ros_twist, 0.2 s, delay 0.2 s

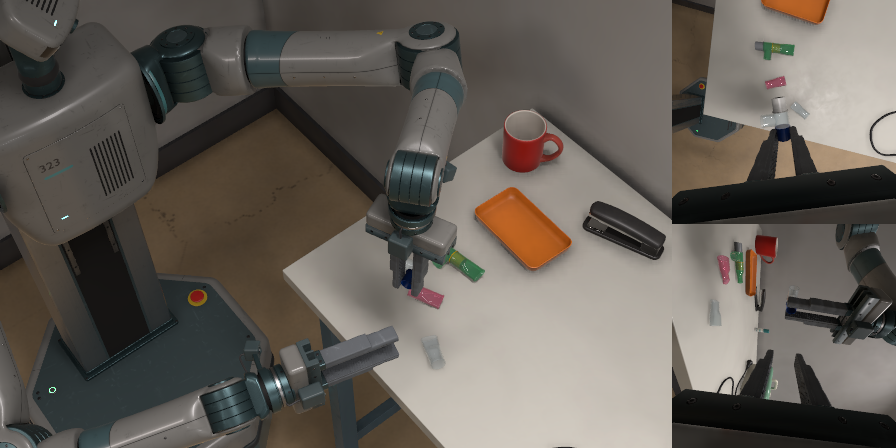R 682 200 186, 26 96 0, 0 0 100, 38. L 616 292 190, -2 -3 -100, 92 39 -3, 21. Camera 1368 -323 1628, -51 33 -80, 61 79 -6

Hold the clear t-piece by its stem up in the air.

right_twist: {linear: {x: 0.003, y: 0.000, z: 0.000}, angular: {x: 0.00, y: 0.00, z: 0.00}}
right_gripper: {position: 0.038}
left_twist: {linear: {x: 0.164, y: -0.058, z: 0.001}, angular: {x: -0.02, y: 0.04, z: 1.31}}
left_gripper: {position: 0.000}
